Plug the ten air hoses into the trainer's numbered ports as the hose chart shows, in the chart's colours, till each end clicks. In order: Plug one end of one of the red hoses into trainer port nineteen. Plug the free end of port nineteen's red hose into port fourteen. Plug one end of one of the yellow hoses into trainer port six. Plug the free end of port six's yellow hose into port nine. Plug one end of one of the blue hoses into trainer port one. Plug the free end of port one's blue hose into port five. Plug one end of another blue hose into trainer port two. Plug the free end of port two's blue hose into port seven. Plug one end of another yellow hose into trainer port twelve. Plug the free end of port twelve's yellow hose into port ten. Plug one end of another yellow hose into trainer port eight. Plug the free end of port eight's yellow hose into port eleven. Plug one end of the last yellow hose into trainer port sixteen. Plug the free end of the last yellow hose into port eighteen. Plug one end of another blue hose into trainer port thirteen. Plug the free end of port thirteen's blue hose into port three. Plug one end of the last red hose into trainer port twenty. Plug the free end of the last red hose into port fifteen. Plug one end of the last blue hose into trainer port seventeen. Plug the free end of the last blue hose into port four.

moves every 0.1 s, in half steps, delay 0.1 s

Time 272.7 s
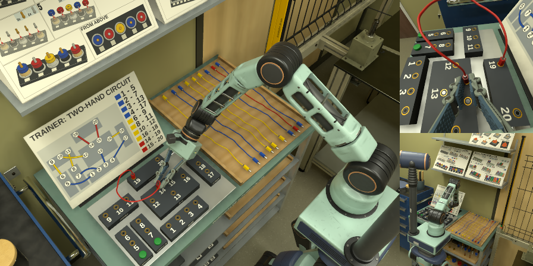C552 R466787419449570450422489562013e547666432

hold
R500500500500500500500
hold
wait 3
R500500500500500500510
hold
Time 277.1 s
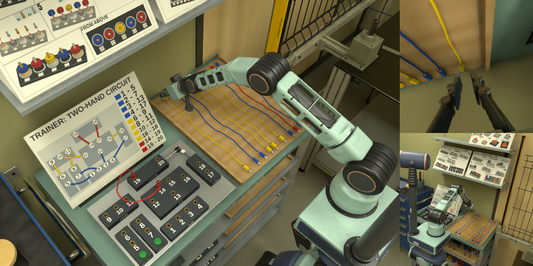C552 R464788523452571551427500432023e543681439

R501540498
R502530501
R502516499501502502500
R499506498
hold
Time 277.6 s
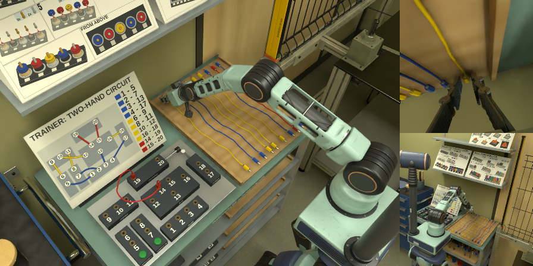C552 R464795523454571554424500435023e540687438

R499504498499500498477
hold
R500504500
hold
hold
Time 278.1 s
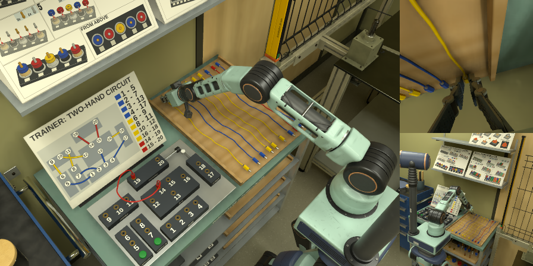C552 R464795523454571554424501435013e539687437

hold
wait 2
R506478498
R511452493498500501500
R515422479494504502500
R525412469487508499500
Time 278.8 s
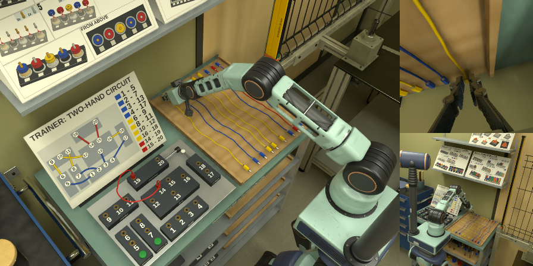C552 R465791522454571554424500435013e541682437

R534410458481512499500
R544414449477516500500
R547416444475518500500
R547418442473518499500
R547420442473518499500
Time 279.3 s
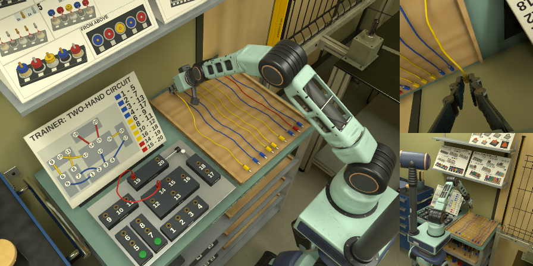C552 R475768511459579546417489445013e549659426

R544420439473518499500e530440442
R534420435471520499500e528450441
R522422428471520499500
R510426423473520499500
R501426417473518499500
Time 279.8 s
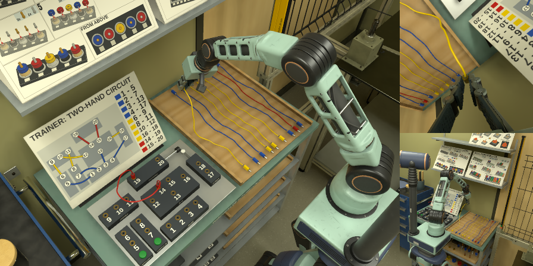C552 R485746493465588532409477464013e558643411

R492430415473518501500
R488430414471518501500
R487432412471518499500
R485434413473518499500
R476438411473518501500
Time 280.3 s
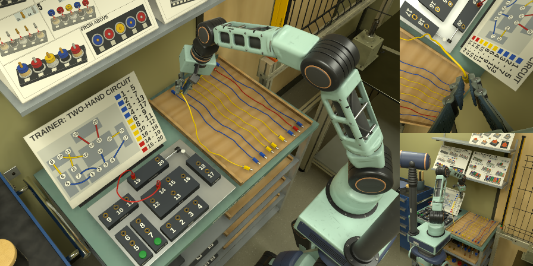C552 R484729473468593516406470485013e565636401

R466446410471518501500
R450458412471518501500
R436470414471520499500
R428482416471518501500
R423488419472518503500
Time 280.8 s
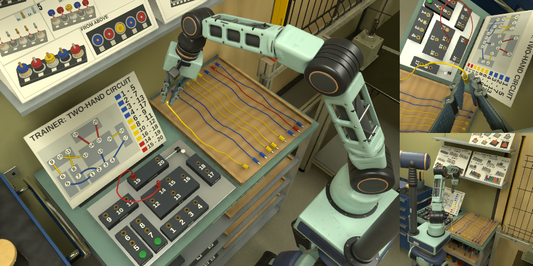C552 R473714447468595496406469512013e564636397

R425496421472518503500
R427504420471518501500
R439522417472520503500e466524490
R450542414470520504500e475518484
R466560418472520503500e486510487
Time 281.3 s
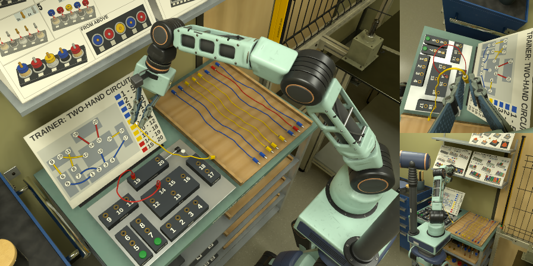C552 R453715425465591478410474536013e553643396

R478572425474518503500e492506492
R485580427474518503500e492506492
R487580427473518501500
R487580427473518501500
R487580429475518500500
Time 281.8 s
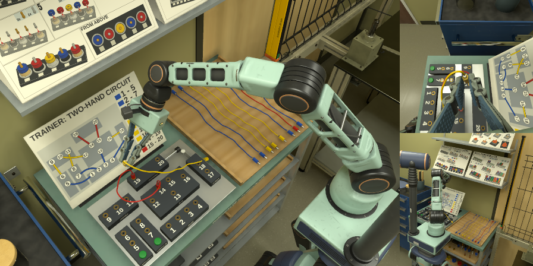C552 R446734404458583462419485556013e549646393

R490582430478516502500
R489584435478516502500
R489588443482514503500
R491592451488510501500
R495596458492504500500e459548503
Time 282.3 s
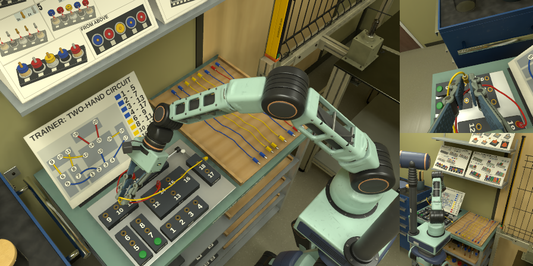C552 R443757386451573452428497570013e542653394

R496594468496502501500
R496574478
R498550486
R500524494
hold
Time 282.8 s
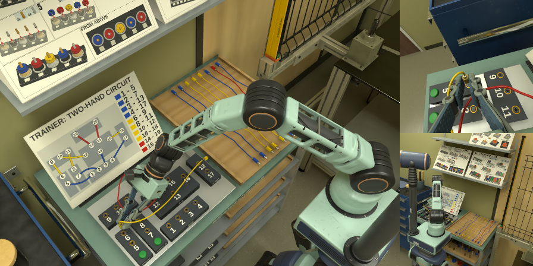C552 R442777378450571451430500571013e534664395

hold
hold
hold
hold
R498504499501498502500
R497508497
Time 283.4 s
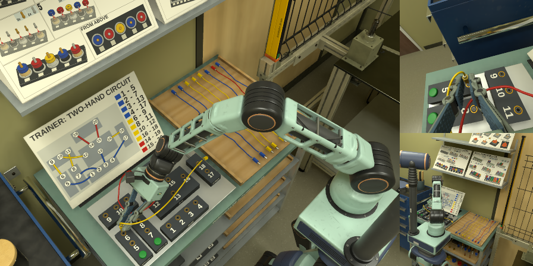C552 R442779377449571451430499571013e533665396

R499512498501498502500
R500510500
R500510500
R500510500
R500510500
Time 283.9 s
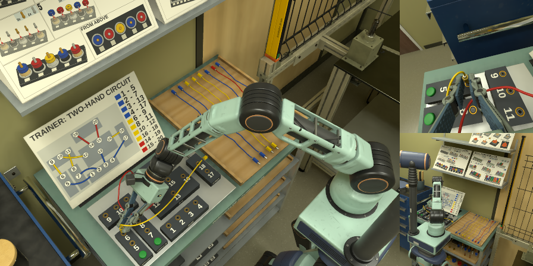C552 R441782377449570450429498570013e532666396

R500510500
R499510498
R499510498
R500512500
R500516500
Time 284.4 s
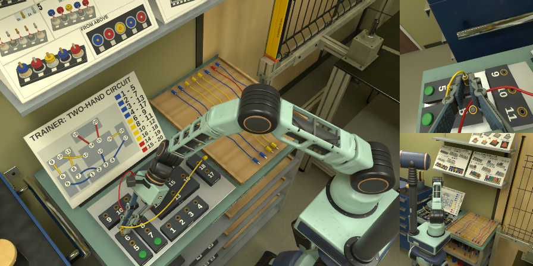C552 R441784377449570450429498570013e531668397

R500518500
R498518501
R498520501
R498524501
R500526500
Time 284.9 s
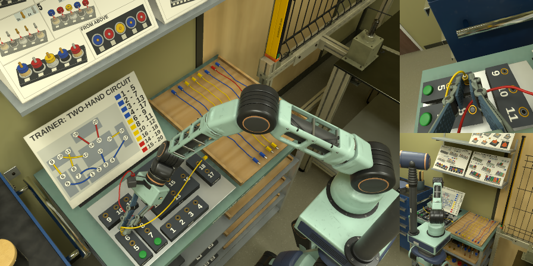C552 R441786377449569449429498570013e531670398

R501530502
R501530502
R498502501501500498500
hold
hold
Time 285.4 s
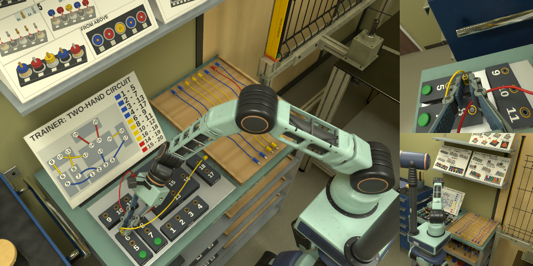C552 R441787377449569449429498570013e530670398

hold
hold
hold
R501504502502502499510
hold
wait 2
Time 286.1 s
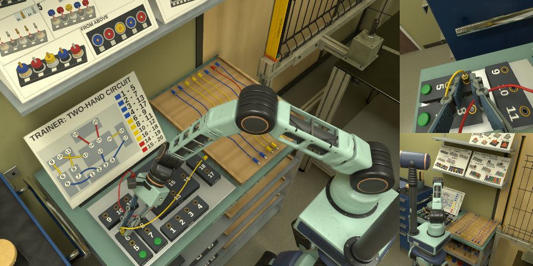C552 R441787377449570450429498570023e531670398

hold
hold
R508476506501500498500
R517450516503500497500
R529424530507500494500
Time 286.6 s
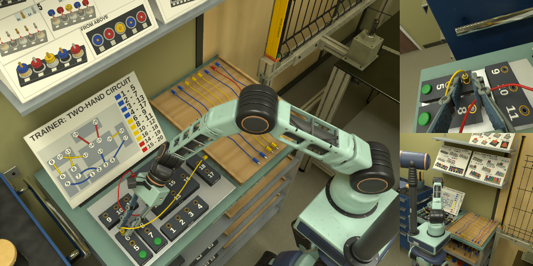C552 R442785377449571451429498571023e531668398

R539408539510500489500
R542390541514500484500
R541384537518500481500e559428449
R545392546519500478500e556442452
R557410559521500478500
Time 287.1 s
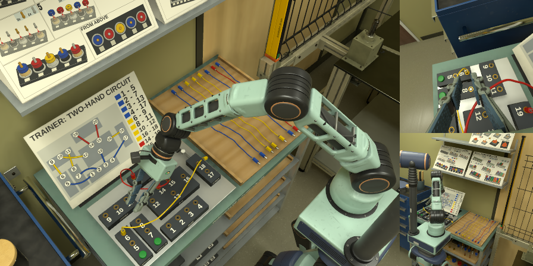C552 R452759387456580459430498571023e546649390

R573448578521500478500
R586482591519500478500
R594502597517500479500
R597506598517500479500
R597504600520500480500
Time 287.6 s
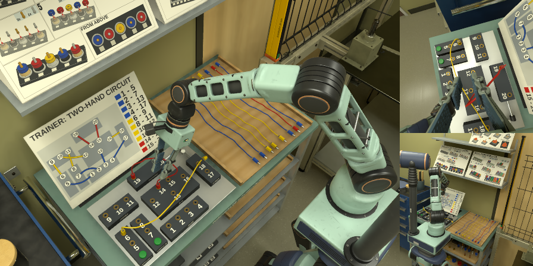C552 R472747408472593475430498571023e558639388

R594506597520500480500
R594518597519500478500e502498501
R588534590519500478500
R571568574519500478500
R557600559519500478500
